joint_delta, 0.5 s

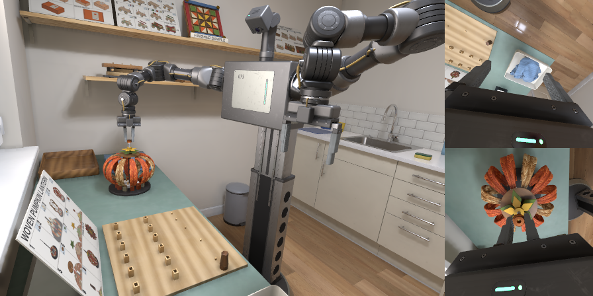R joints 106 70 -123 100 -72 2 48, 432 -535 272, 0 0 -100, -95 33 0, 23. L joints 137 57 -133 117 -79 21 143, 432 429 443, 0 0 -100, 0 100 0, 110. Torso joints 880. Base. Camera 1007 701 598, -69 -67 -25, -71 70 7

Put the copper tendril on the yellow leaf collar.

R489498499496510496498477 L500500500499500500499500 B500500500
